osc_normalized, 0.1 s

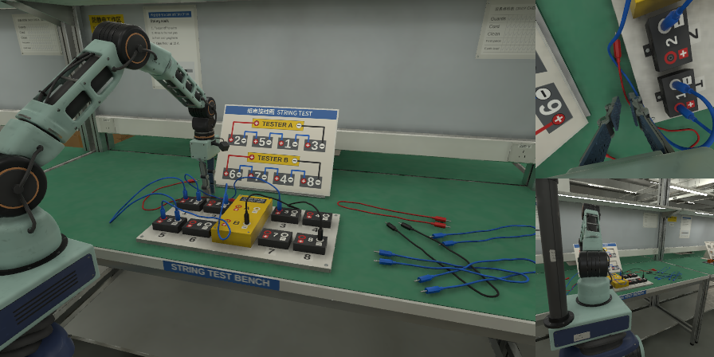R 614 -49 881, 0 -1 -100, -100 -7 0, 20. Base. Camera -314 -651 1357, 86 36 -37, 38 -92 -1

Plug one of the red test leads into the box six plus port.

[0.003, 0.003, -0.014, 0.000, 0.000, 0.000, 0.71, 0.000, 0.000, 0.000]
